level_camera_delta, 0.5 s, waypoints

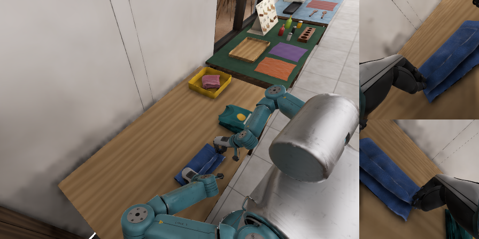R 150 866 526, -5 100 4, -77 -7 63, 0, tips 15 36 125, 22 51 126, 4 52 125. L -12 867 361, -6 100 4, 67 7 -74, 0, tips 14 -33 125, 22 -46 124, 4 -45 125. Base. Camera 1719, -5 75 66, 100 7 0

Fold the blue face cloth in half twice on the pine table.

R502502499498499497504t500496499i499509500m500509499 L502502498497500496507t502503499i500486502m500483501 B500500500
